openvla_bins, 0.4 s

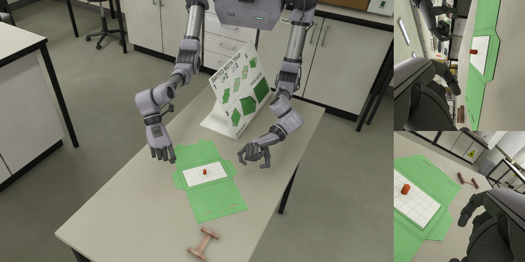R -111 101 1181, 5 82 57, 38 51 -77, 29, tips 15 16 108, 24 76 110, 5 44 74, -11 40 66, -27 38 60. L 200 131 1155, -19 97 -11, 97 21 15, 29, tips 15 -16 108, 24 -77 110, 5 -43 74, -11 -40 66, -27 -37 59. Base. Camera 921, 1 -75 -67

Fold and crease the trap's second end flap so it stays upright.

128 128 128 128 128 128 77 128 128 128 128 128 128 128 128 128 128 128 128 128 128 128 128 128 128 128 128 128 77 128 128 128 128 128 128 128 128 128 128 128 128 128 128 128 130 98 152
